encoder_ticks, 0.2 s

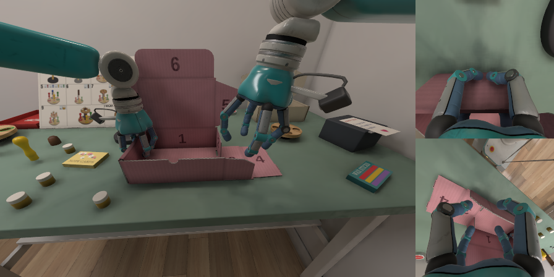R joints 72 44 -68 114 82 -81 2, 393 -94 970, 3 18 -98, 16 97 18, 59, tips 0 -36 123, 36 0 123, 0 36 123, -37 0 123. L joints 73 39 -81 82 84 -75 -79, 499 164 872, -2 -1 -100, 73 68 -2, 12, tips 0 13 120, 13 0 121, 0 -12 118, -11 0 118. Torso joints 488. Base. Head -3 30. Camera 166 -5 1107, 86 -5 -50, -5 -100 0
2872,2551,1277,3342,2983,1124,2070,59,0,-36,123,36,0,123,0,36,123,-37,0,123,2884,2488,1122,2979,3002,1192,1145,12,0,13,120,13,0,121,0,-12,118,-11,0,118,488,0,0,2048,2013,2390

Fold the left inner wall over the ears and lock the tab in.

2872,2550,1277,3339,2984,1124,2067,60,0,-36,123,37,0,123,0,37,123,-37,0,124,2878,2482,1118,2971,2996,1198,1142,1,0,-10,102,-22,0,89,0,16,95,17,0,94,488,0,0,2048,2013,2389
